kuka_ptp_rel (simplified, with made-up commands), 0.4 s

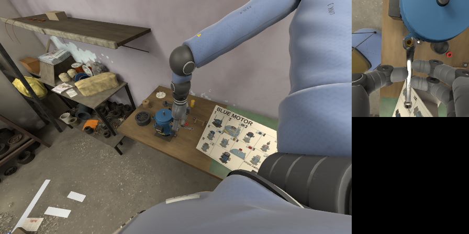R joints 120 40 -122 141 -65 4 -133, 501 -184 175, 1 0 -100, 75 -66 0, 3, tips 0 -15 159, 15 11 161, -15 11 160. Torso joints 747. Base. Head -20 49. Camera 130 -32 710, 61 -22 -76, -34 -94 0

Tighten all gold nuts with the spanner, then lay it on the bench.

PTP_REL {A1 -0.14, A2 -0.13, A3 0.11, A4 0.06, A5 -0.02, A6 -0.01, A7 2.02}
GRIP(0.0)
